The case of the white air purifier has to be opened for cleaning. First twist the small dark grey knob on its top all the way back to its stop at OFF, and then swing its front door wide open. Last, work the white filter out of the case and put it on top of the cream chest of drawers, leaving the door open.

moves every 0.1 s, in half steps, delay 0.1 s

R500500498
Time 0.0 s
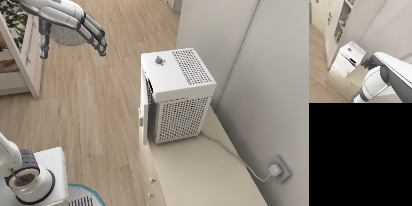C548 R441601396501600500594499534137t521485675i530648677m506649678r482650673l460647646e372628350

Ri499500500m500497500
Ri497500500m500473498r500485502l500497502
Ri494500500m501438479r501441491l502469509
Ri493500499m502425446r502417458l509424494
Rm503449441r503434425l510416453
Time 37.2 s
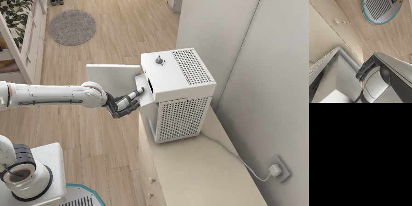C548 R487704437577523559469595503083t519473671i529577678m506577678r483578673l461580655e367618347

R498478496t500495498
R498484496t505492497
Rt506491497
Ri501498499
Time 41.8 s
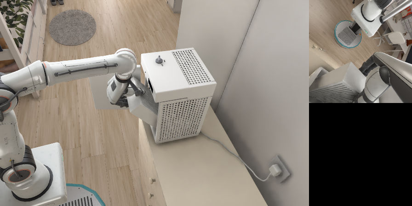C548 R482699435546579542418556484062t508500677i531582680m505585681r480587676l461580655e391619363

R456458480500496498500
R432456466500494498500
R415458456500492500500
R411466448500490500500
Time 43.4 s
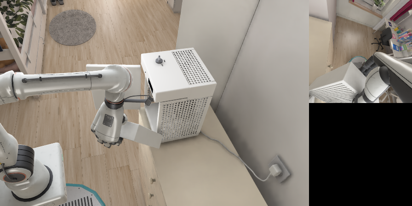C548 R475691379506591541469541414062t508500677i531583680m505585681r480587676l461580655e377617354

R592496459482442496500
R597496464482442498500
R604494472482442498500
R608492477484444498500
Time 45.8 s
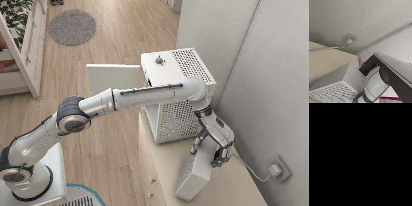C548 R565695362489595469592498460062t507500677i531582680m505585681r480587676l461580655e440646368

R494492501495500492500
R494490501493500489500
R494494501495500488500
R496498500495500492500
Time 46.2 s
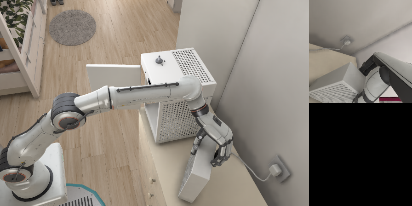C548 R565694362495594466591490460062t507500677i531582680m505585681r480587676l461580655e436643368

R496498500495500494500
R496502500498500496500
R496502500
R498502498
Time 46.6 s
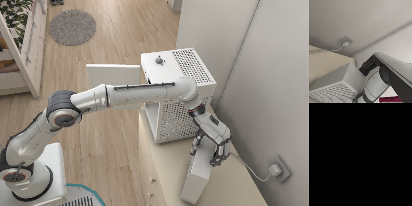C548 R565695362499593464591486460062t507500677i531582680m505585681r480587676l461580655e433640369

R498502498
R498502498
R498502500
R498504500
R498498498
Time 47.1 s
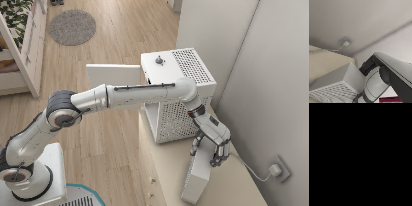C548 R565696362499593464591486460062t506500677i531582680m505585681r480587676l461580655e433640369

hold
hold
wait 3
R496498500t512488499i500506500m500507500r500507500l500506500
Rt511480497i499506501m500506499r501506499l499509501
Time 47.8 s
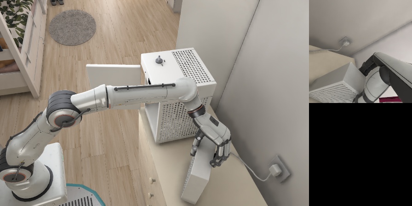C548 R565695362499593464591486460065t508499677i531583680m505586681r480588676l461582655e433640368

R498498500t510478496i498506500m501506499r502506499l500509501
Rt511482495i499506500m500506499r501507499l500510501
Rt507491497i500506500m500506499r500506499l501509500
Rt502496499i500506500m500506499r500506499l501509500
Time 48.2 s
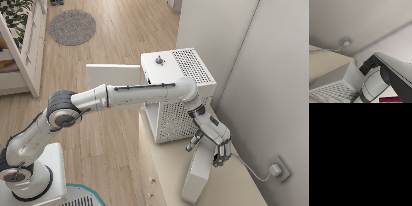C548 R565696362498593464591486460096t523475672i529591680m506593680r482597674l461594656e434640369

Ri500506500m500506499r500507499l501508499
Ri500506500m500507499l500508499
Ri500506499m500506499l499507499
Ri500506499
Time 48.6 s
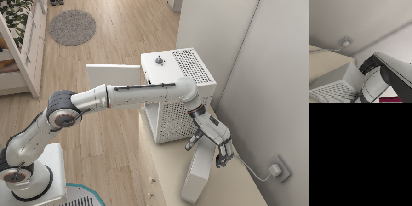C548 R565695362498593464591486460106t522473671i529599680m506602678r482604673l461605655e434640369

Ri501506499l500502500
Ri501503499
R498496498
R498486498
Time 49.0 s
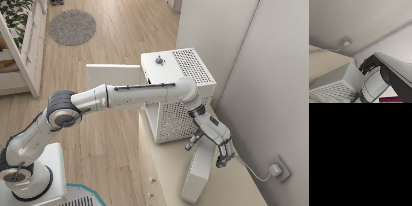C548 R565695362498593464591486460110t522473671i530604678m506604678r482605673l461608655e434640369

R498470498
R498450498
R494436499
R486428497
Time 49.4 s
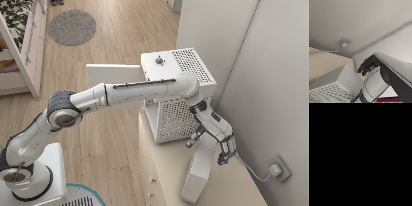C548 R565688362499593464591486460110t522473671i530604678m506604678r482605673l461608655e434640369

R477426494
R469430491
R465442489
R471458491
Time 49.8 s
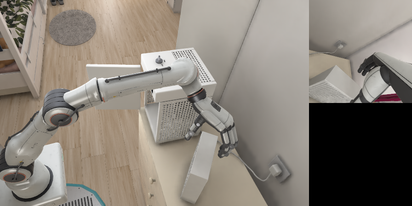C548 R560673361499593464591486460110t522473671i530604678m506604678r482605673l461608655e431638368

R481472494
R489486495
hold
hold
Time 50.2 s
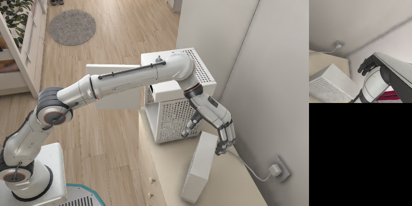C548 R557668359499593464591486460110t522473671i530604678m506604678r482605673l461608655e428635367

R498498500
hold
hold
hold
